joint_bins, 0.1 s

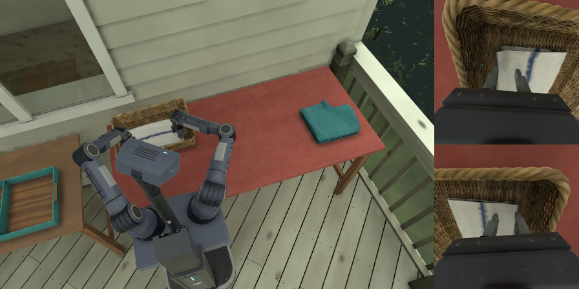R joints 27 81 69 76 -94 78 -48, 606 -124 876, 15 6 -99, -98 -9 -15, 36. L joints 7 56 13 79 -42 43 -60, 600 174 876, 16 -5 -99, 99 2 16, 36. Torso joints 568. Base. Camera -474 -166 2403, 52 -9 -85, -27 -96 -7

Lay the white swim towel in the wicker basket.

128 124 131 131 129 130 129 84 127 123 129 130 129 130 128 84 130 128 128 128
